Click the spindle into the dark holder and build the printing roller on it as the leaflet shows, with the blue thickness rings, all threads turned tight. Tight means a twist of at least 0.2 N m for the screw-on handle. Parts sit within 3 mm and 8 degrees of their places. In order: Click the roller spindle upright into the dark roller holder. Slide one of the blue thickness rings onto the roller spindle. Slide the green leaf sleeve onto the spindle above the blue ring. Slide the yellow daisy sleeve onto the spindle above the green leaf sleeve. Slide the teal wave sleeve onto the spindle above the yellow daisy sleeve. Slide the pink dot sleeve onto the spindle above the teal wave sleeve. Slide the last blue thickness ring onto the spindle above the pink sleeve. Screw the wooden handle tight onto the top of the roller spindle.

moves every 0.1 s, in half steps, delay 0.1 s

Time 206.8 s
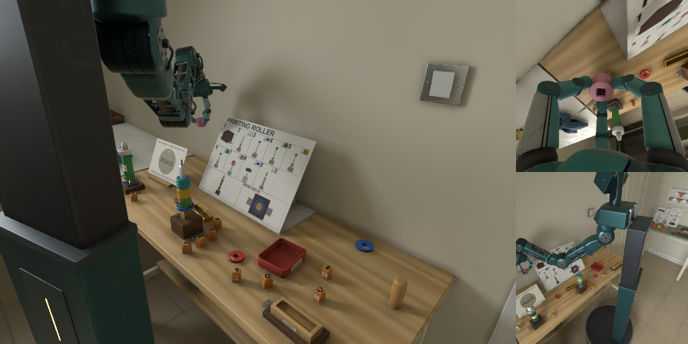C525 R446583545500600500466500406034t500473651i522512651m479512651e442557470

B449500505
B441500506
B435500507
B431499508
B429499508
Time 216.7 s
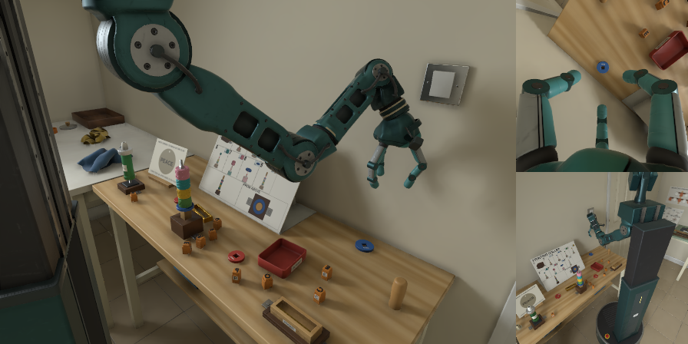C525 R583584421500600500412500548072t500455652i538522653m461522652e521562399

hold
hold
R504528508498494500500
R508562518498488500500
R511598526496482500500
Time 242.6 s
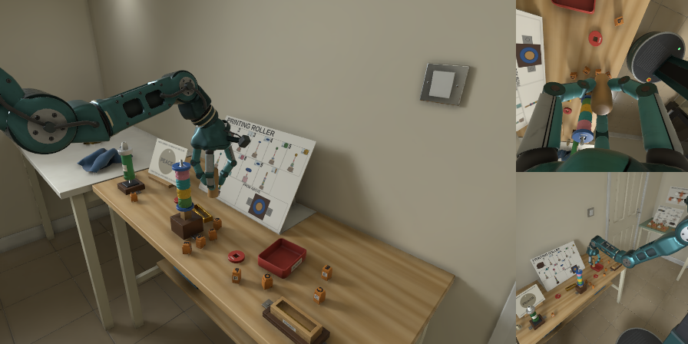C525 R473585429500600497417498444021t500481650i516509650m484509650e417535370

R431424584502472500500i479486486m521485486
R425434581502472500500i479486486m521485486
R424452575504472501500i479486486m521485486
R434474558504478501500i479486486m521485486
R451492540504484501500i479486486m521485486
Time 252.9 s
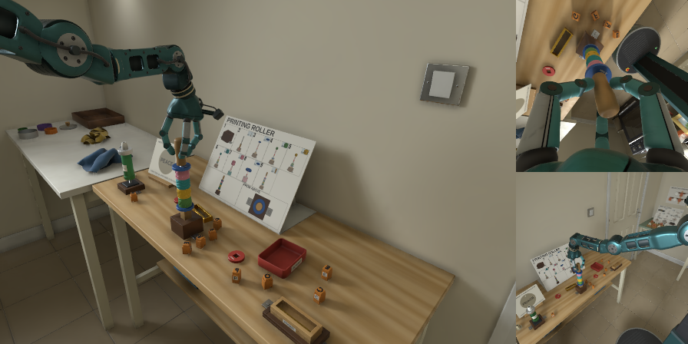C525 R451580451485597482439476425028t500478650i519511651m481511651e417511391

Rt500501500
Rt500497503i503502502m498501502
Rt500499503m501499502
Rt500501501
Rt500505500m504498500
Rt500504499i494496498m505497498
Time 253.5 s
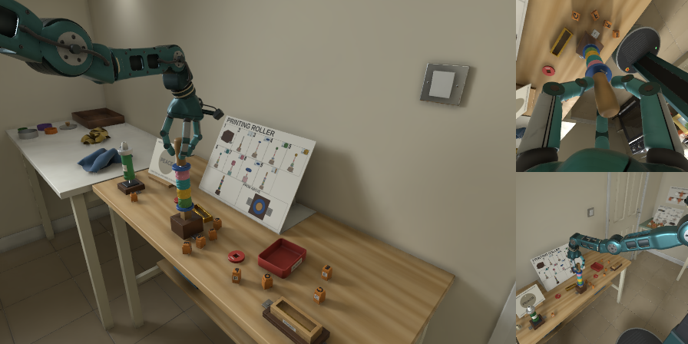C525 R451580452484597482439476425028t500479652i522513653m482510652e417511392

Rt500501500i498499500m502499500
Ri496498500m500500501
Rt500506498i493496497m508495496
Rt500511495i487492493m515491492
Rm514492492
R500500500500502500500t500508497i490494495m512493494
R500498498502522502500m511494494
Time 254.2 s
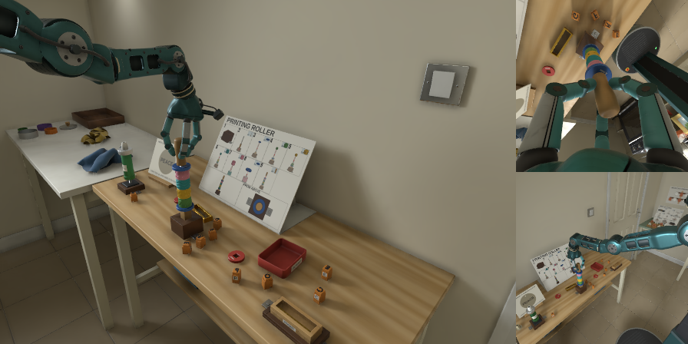C525 R451580452484597482439476425022t500481651i518510652m484509652e417511391

R502498496502550502500
R502500496501578504500i491495496m511494495
R502500496501596504500t500507497i492495496m510494495
R501500494501606504500
R499500494503610504500
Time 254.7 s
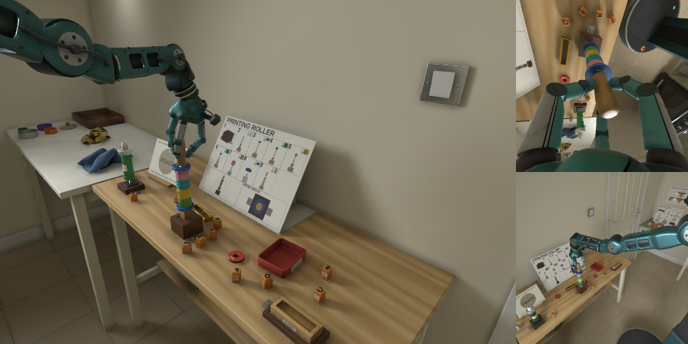C525 R451580451475597496408475471022t500481652i518510652m483510652e417511391

R499500494503610504500t500508497i491495495m512493494
R497500496501610506500t500509496i489494494m513493493
R497500496501610506500m514492493
R494498497503608506500i488493494m514492492
R494498497503610504500t500506498i492496497m510494495
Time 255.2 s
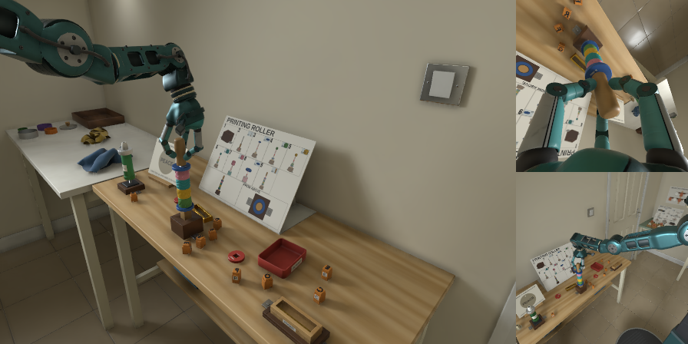C525 R451581451480595522424471559022t500482651i518510651m483510652e417512391

R494500499503608506500t500507497i491495496m512494494
R494500499503610506500t500509496i489494495m513493493
R494500501503610506500t500510496i487493494m515492492
R494500503503610506500t500510496i486493493m516491492
R496498503503608506500m516491491
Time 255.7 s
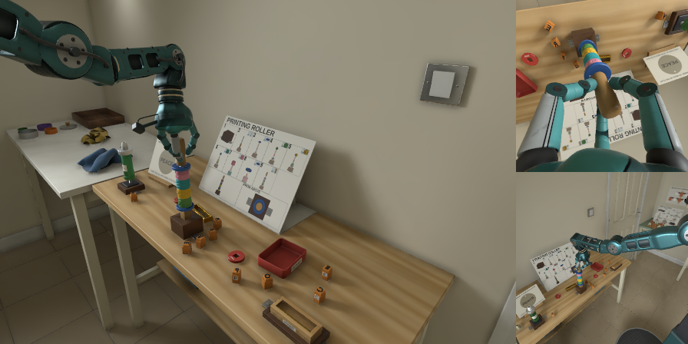C525 R451581450508594532515467593022t500482651i518510652m483510652e417511391

R495498505505608505500m516492492
R497500506505610505500t500508497i489494495m513493493
R497498506505610505500t500506497i491495495m511494494
R499498506505608505500t500508497i489495495m513494494
R499500508505610505500t500506498i491496496m510495495
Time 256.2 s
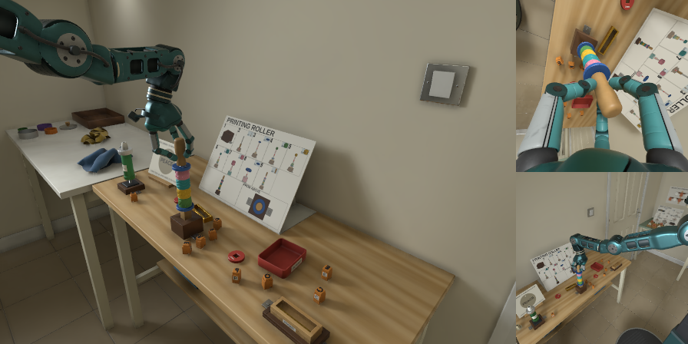C525 R450581450527594518581467548022t500482651i518511652m483510652e417511391

R501500508505610505500t500507497i490495495m512494494
R501498506505610505500i490495495m512495494
R503500506505610505500t500508497i488494494m513494493
R505500507503608504500t500507497i490495495m511495494
R505498505503608504500i490495495m511495495
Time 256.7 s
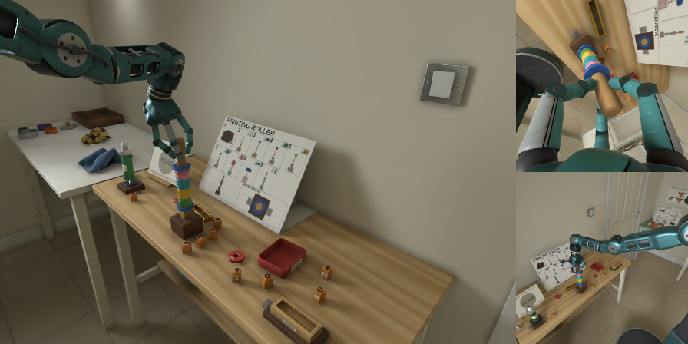C525 R450581451528596492586471459022t500482651i518511652m484509652e417510392

R506500503503608504500t500508497i488494494m513494494
R506500503504610502500t500510496i486493493m515493493
R506500501504610502500t500511495i485493492m516492492
R506500501504608502500i486493492m515493492
R506500499504600502500t500510496i486493493m515493493
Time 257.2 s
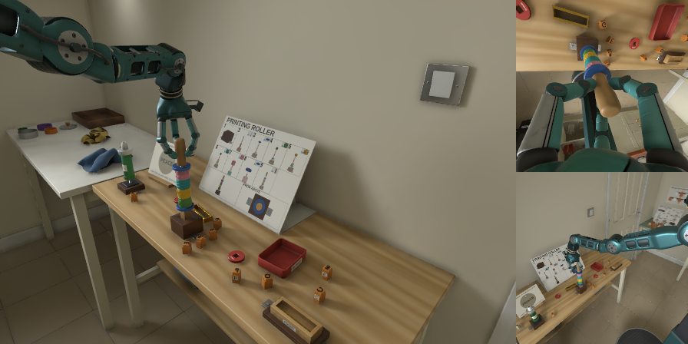C525 R450581452507597476516475405022t500482651i518510652m484509652e418511391

R504498499504586502500i487494494m515493493
R502498498502554502500t500508496i489495495m512495494
Rt500506497i492497496m510496495
Ri492497497m510497496
Ri491496496m511496495
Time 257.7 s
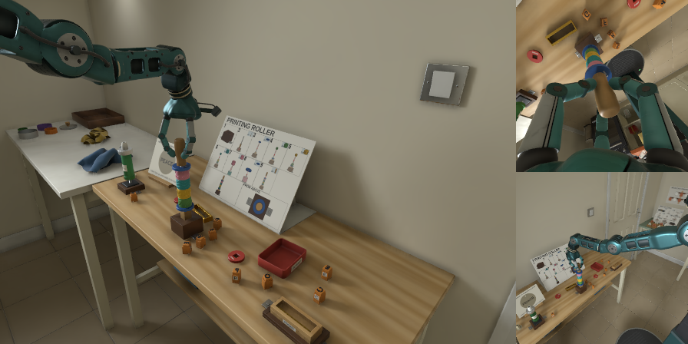C525 R451581452493597477468476408022t500481652i518510652m483510652e417511391

R500500498500498498500i491496496m510496495
R500500498500478498500t500502499i497499499m504498499
R498500498498450498500t500499500i501500500m499500500
R498500498496422498500t500499500i501501500m499501500
R496500499497402496500t500498500i502501500m499501500
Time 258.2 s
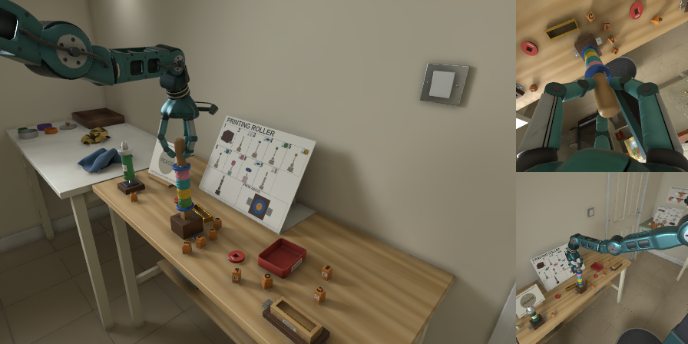C525 R451581451502597475497475403026t500479652i519511652m482511653e417511391

R494500499497392496500t500498500i502501500m499501500
R494500497498390498500t500496500i504502500m496502500
R496500498496392498500t500495500m495503500
R499500496497390496500m496502500
R498498498497390496500i501501501
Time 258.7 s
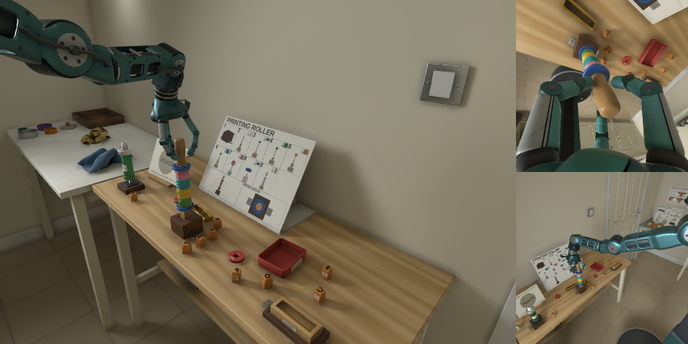C525 R450581451526596487576471442036t500474652i523513652m477513653e417511391

R499500496496392498500
R499498496496392498500
R501500494497390496500
R501500494499390496500
R501500496497392496500
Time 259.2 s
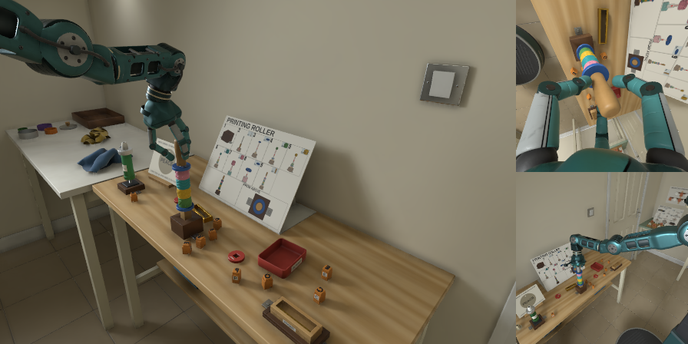C525 R450581451528594517586467538037t500473652i523514653m476514653e417512391

R501500496497392496500
R502500498497390496500
R502500498497390496500
R502498498497392496500
R502498500497390496500
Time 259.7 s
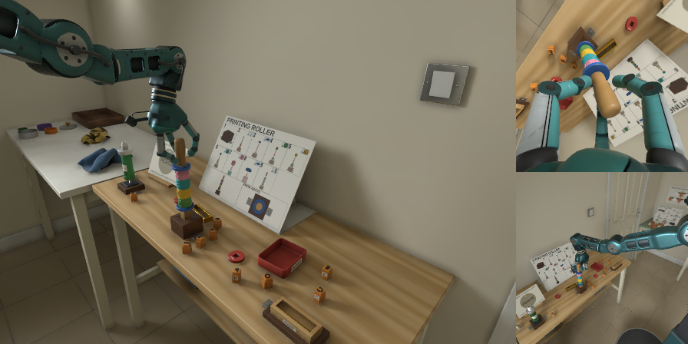C525 R451581451507594533517467593037t500473652i523514653m476514653e417511391

R504500501497390496500
R504500502497390494500
R502500500497390494500
R502500502499390496500
R502500502497390496500
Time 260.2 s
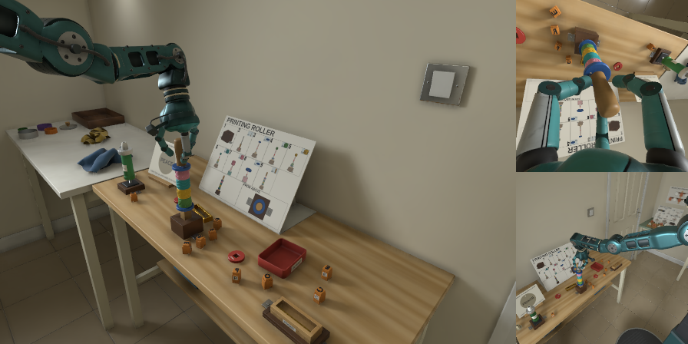C525 R451581451483595526438469572037t500473652i523514653m476514653e418511391

R501500504497392494500
R501500504499392494500
R501500504499392496500
R501500504499390496500
R499500504499390494500
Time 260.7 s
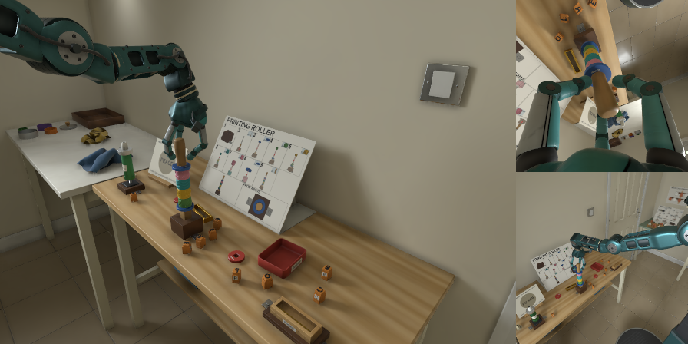C525 R451580451473596501404473490037t500473652i523514653m476514653e418510392

R498500504499392494500
R498500502499402496500
R499498504499414496500
R502500502498446498500
hold
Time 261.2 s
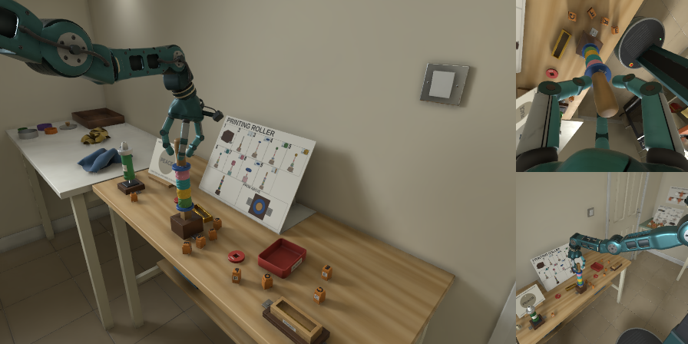C525 R451580452484597482438476426037t500473652i523514653m476514653e417510392

R500500498500496500500
hold
hold
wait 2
Rt500504501i495497500m504497500
hold
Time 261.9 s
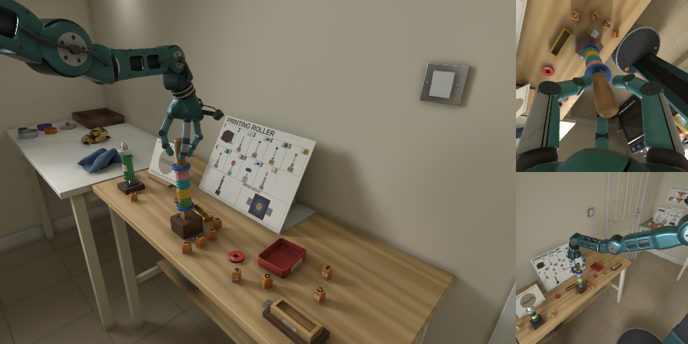C525 R451580451484597482439476425035t500474652i523513653m477513653e417511391

Rt500504500i495497500m505497500
Ri498499499m502499499
Rt500508497i490494496m509495496
Rt500514494i483490491m517490491
Rt500514494i482489490m517490491
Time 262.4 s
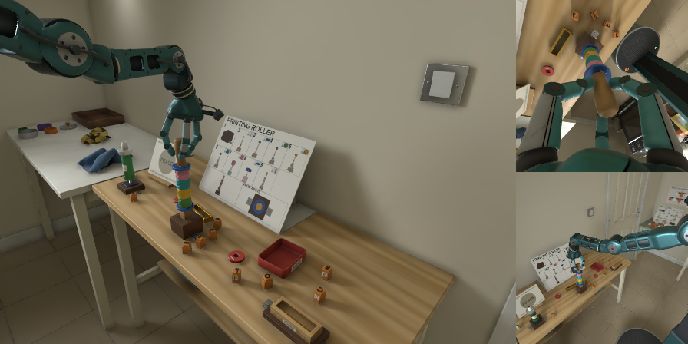C525 R451581451484597482439476425023t500480652i517510652m483510651e417511391

Rt500512495i485491491m515492492
R500498500502512500500t500510495i485492492m513492493
R502498500502536502500t500510496i486492493
R502498498501564504500t500509496m512493494
R502498496501588504500i487492493
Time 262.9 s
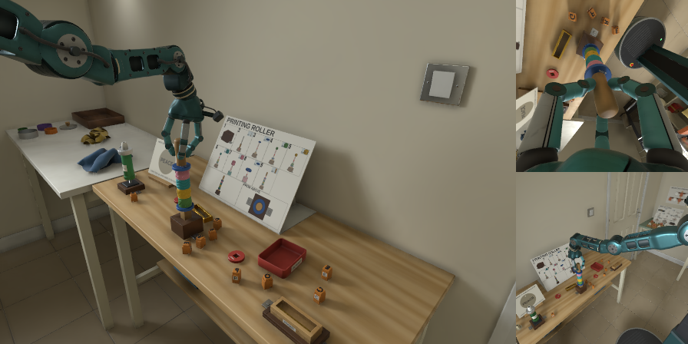C525 R451581451479597487423475441022t500480652i517510652m483510651e418511391

R501500496501602504500
R501500496501608504500
R501498496501610504500t500511495i485491492m514492492
R499498496503610504500t500512495i483490491m516491491
R499500496503610504500t500513494i482490490m517490490
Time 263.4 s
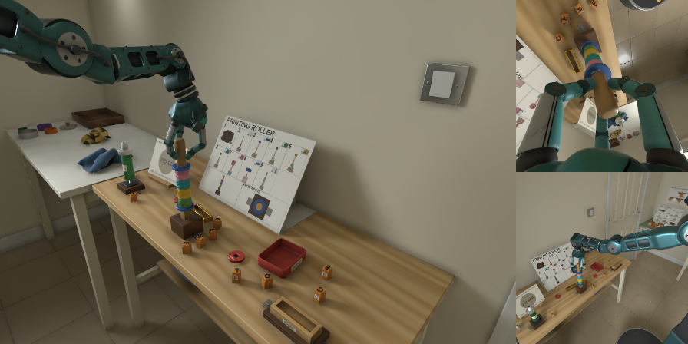C525 R451581451475596512407472525022t500481651i516510652m483510652e417512391

R497500496503610504500
R497498496501610506500i483490490
R496498498503610506500
R496498498503610506500t500510496i485492492m515492492
R494498499503608506500t500509496i487493493m513493493
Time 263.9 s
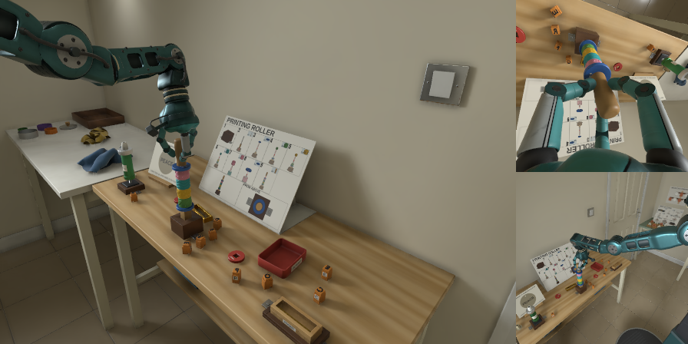C525 R451581451497595532478468592022t500481651i517510652m483510652e417512391

R494498499503608506500t500510496i484492492m515492492
R496498501503608506500t500508497i487493494m513493494
R496500501503610504500i487493493m513493493
R496500501503610504500i487493493m513493493
R498500502505610505500i487493493m512494493
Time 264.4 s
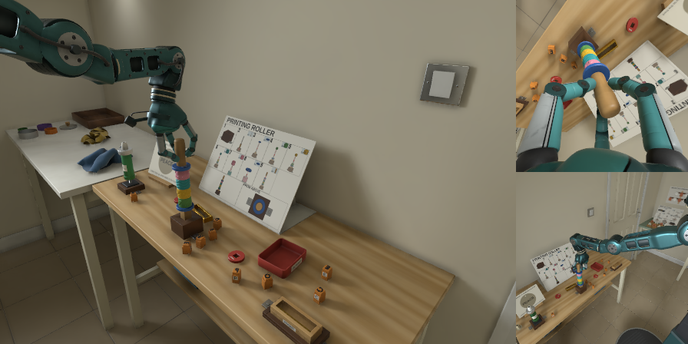C525 R450581451520594526557467575022t500481651i517510652m483510652e417511391

R498500504505610505500
R499498504505610505500
R499498504503610504500
R501498504503610504500i487493493m512494494
R501498504503610504500i486493493m512494494
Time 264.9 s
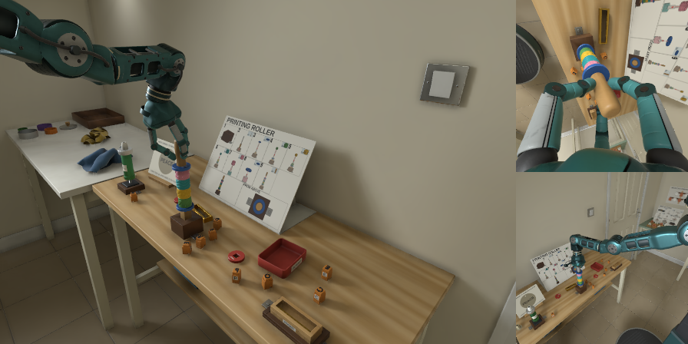C525 R450581451531595502595469495022t500481651i517510652m483510651e417511392

R501498504505610505500i485493492m513493494
R502498502505608505500t500509496i484492491m514493493
R504498502504608502500t500511495i483491490m516492492
R504498502504610502500t500512495i481490489m517491491
R504498502504610502500i481491489m517492491
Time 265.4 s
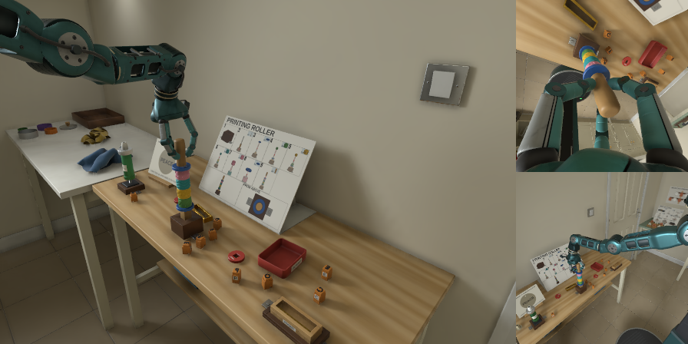C525 R450581451515596478542474413022t500481651i517510652m484510651e417511391

R504498501503610504500i481491489m517492491
R504498501503604504500i482491489m516492491
R504498501504594502500i482491490m516492492
R502498500502572500500t500509496i485493492m514493493
R500498500500538500500t500507497i488494494m511495495
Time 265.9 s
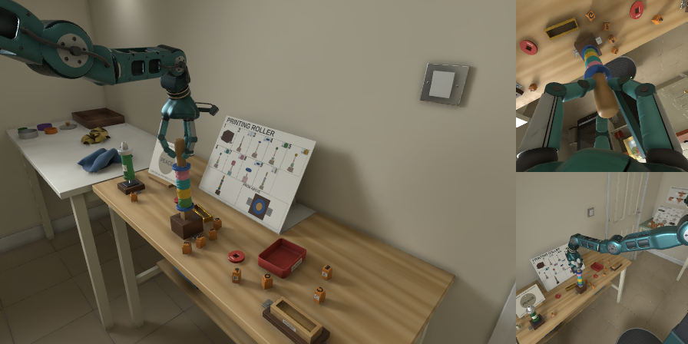C525 R451581451494597477472476407022t500481652i516510652m483510651e417512391

Ri488495494m511495495
Ri487494494m511495495
Ri487494494m511495495
Ri487494494m511495495
Ri487494493m511495494
R498498498i487494493m511495494
Ri487494494m511495495
